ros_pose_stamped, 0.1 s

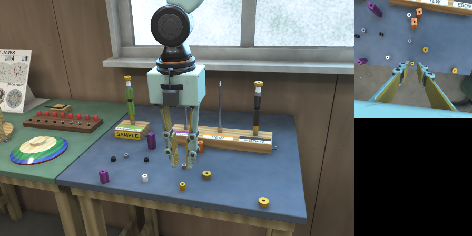R 756 68 98, -1 -1 -100, -100 3 1, 30. Base. Camera 562 721 515, 27 -87 -41, -96 -28 -5
pose: {position: {x: 0.7557, y: 0.0680, z: 0.0978}, orientation: {x: 0.696, y: -0.718, z: 0.001, w: 0.010}}
gripper: {position: 0.0300}
base: {forward: 0.0000, left: 0.0000, turn_left: 0.000}

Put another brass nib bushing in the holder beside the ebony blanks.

pose: {position: {x: 0.7586, y: 0.0722, z: 0.0948}, orientation: {x: 0.699, y: -0.715, z: -0.002, w: 0.002}}
base: {forward: 0.0001, left: 0.0001, turn_left: 0.000}
